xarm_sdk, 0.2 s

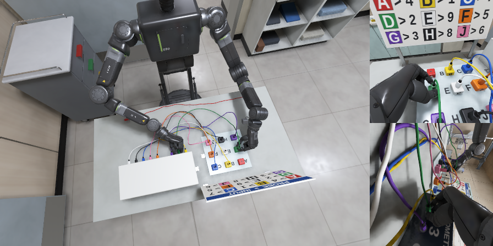R 573 -89 47, 84 0 -55, 0 100 0, 2, tips 15 35 124, 16 58 125, 7 45 63, -10 43 56, -22 42 51. L 615 257 58, 10 -54 -84, -98 -18 -1, 2, tips 16 -34 124, 17 -57 126, 7 -45 62, -10 -43 56, -22 -41 51. Base. Camera 770 -48 1003, -36 3 -93, 19 98 -5
right.set_servo_cartesian([572.6, -88.7, 46.9, -179.7, 56.9, -179.8])
right.set_gripper_position(15)
right.move_thumb(14.5, 35.0, 123.7)
right.move_index(15.9, 58.0, 125.4)
right.move_middle(6.9, 45.3, 62.8)
right.move_ring(-10.0, 42.8, 56.0)
right.move_little(-21.8, 41.8, 51.1)
left.set_servo_cartesian([615.2, 256.8, 58.0, -179.6, -33.2, -80.1])
left.set_gripper_position(16)
left.move_thumb(15.5, -34.5, 124.0)
left.move_index(17.2, -57.3, 125.9)
left.move_middle(6.6, -45.1, 62.4)
left.move_ring(-10.3, -43.2, 56.0)
left.move_little(-21.8, -41.4, 51.1)
base.move(0.0, 0.0, 0.0)

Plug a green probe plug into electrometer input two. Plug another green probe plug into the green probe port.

right.set_servo_cartesian([575.4, -89.5, 46.9, -179.6, 56.9, -179.9])
right.set_gripper_position(0)
right.move_thumb(17.6, 60.0, 113.7)
right.move_index(20.0, 33.0, 114.4)
right.move_middle(6.9, 45.4, 62.7)
right.move_ring(-10.0, 43.0, 55.7)
right.move_little(-21.5, 41.8, 51.1)
left.set_servo_cartesian([613.9, 257.0, 52.8, -180.1, -33.0, -79.9])
left.set_gripper_position(0)
left.move_thumb(18.5, -60.5, 113.0)
left.move_index(21.2, -31.4, 113.9)
left.move_middle(6.6, -45.1, 63.4)
left.move_ring(-10.5, -42.6, 56.1)
left.move_little(-21.4, -41.4, 51.3)
